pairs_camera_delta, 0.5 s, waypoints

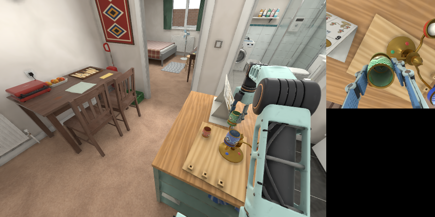R 436 50 714, 1 80 60, 25 57 -78, 56. Base. Camera 1509, 0 -78 -63

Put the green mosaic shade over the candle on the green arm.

position x=+0 y=+10 z=+6 rotation rx=+0.5 ry=-0.3 rz=+0.4 grip=-5 | base forward=+0 left=+1 turn_left=+0.0
